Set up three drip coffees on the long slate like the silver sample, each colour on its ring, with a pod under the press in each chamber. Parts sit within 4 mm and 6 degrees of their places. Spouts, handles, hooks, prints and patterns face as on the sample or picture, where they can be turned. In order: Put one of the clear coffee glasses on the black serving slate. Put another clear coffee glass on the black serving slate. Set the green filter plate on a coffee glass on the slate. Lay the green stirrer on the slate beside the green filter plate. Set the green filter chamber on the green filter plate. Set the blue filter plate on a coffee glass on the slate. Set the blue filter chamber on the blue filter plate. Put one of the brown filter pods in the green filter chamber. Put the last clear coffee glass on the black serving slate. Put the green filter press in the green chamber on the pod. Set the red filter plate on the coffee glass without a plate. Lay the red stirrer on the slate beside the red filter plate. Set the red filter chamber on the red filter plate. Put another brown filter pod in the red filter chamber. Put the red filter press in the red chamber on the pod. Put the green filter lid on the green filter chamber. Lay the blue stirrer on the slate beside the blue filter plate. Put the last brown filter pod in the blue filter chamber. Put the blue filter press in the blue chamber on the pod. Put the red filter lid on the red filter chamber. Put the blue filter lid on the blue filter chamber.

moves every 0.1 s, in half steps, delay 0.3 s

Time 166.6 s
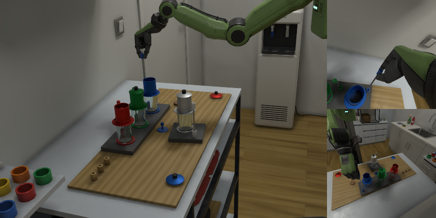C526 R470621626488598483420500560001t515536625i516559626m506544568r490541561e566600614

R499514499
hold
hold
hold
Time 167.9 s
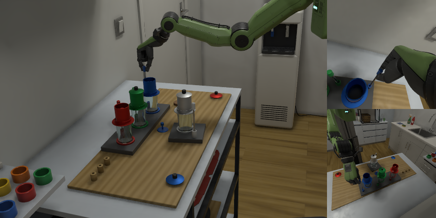C526 R471635627488598483420500559001t515536625i516559626m506544568r490541561e569604614

R501512499
R501510499
R500510500
hold
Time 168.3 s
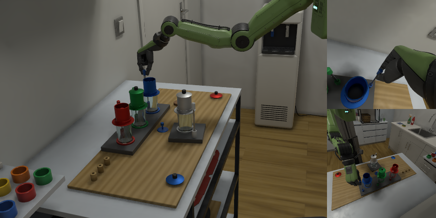C526 R471638627488598483420500559001t515536625i516559626m506544568r490541561e569604614

hold
hold
R504500499497502497500
R507502496496506493500t500505498
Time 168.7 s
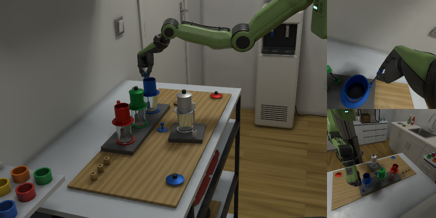C526 R470640627488598483420500559001t515536625i516559626m506544568r490541561e569604614

R507508496
R503512497497502497500m500500501
R501518499t501505499r500500501
R501516499499500499500i500496499
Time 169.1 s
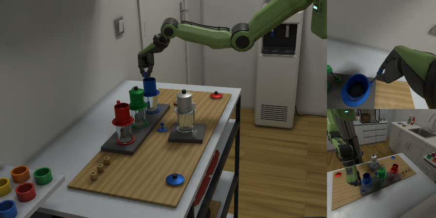C526 R472641626490598481421504561001t515535625i516559626m506544568r490541561e569604614

R501514499
R500510500t500504499i500497499
Rt500501500i500499500
Rt500499500i500501500
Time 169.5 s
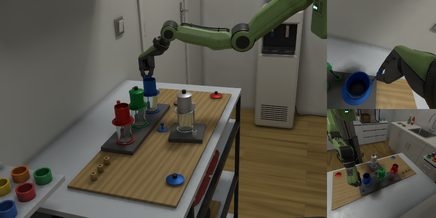C526 R472644626491598480421505561001t515535625i516559626m506544569r490541562e569604613

Rt500498500i500502500
Rt500496500i500503500
Rt500495500i500504500
Rt500493499i499507499m500500502r500499502
Rt500495499m500499503r500499503
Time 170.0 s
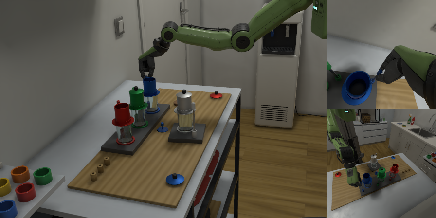C526 R472644626491598480421505561004t515533625i516560626m506544569r490541562e569604613

Rm500499503r500499503
Rt500499500i500501500m500500502r500500502
R500496500m500500502
R500484500r500500501
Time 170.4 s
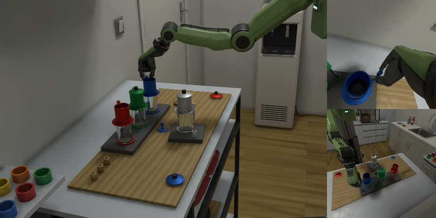C526 R472644626491598480421505561014t515526624i515567625m506543573r490540565e569604613

R500468500500502500500
R503444500
R508428500501502499500t501496500i500504500
R531432505504500499500t501488500i500513500
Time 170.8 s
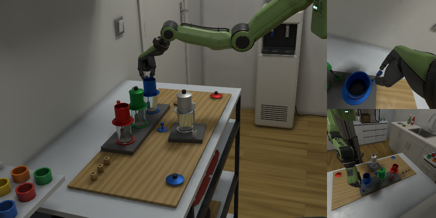C526 R472641626491598480422505562014t515526624i515567625m506543574r490540566e569604613

R557452510510498496500t500485500i499516500
R582476516515492493500t500488500i500512500
R595492517518488490500
R594516515520488491500
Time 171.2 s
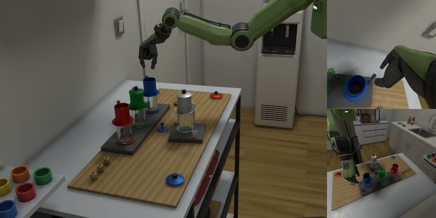C526 R478629628492598484422504562028t515517625i515578625m506543574r490540566e571606616

R579538513515488493500
R554568508511490494500
R530590504506490497500
R518608501503492497500
